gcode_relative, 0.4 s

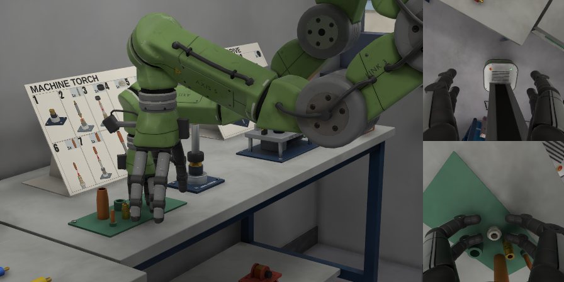R 538 -302 811, 0 1 -100, -41 91 1, 37, tips 18 -27 130, 18 26 130, -18 26 131, -18 -26 130. L 375 101 987, 0 0 -100, 0 -100 0, 126, tips 18 74 147, 18 -74 147, -18 -74 147, -18 74 147. Base. Camera 64 1147 1363, 20 -95 -25, -98 -21 -1

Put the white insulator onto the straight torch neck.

T1 G91 G1 X0.1 Y-0.2 Z-4.8 A0.0 B0.0 C0.0 S35.3
T1 M100 (thumb) 0.0 1.5 0.0
T1 M100 (index) 0.0 -1.4 0.0
T1 M100 (middle) 0.0 -1.0 0.3
T1 M100 (ring) 0.0 1.4 0.0
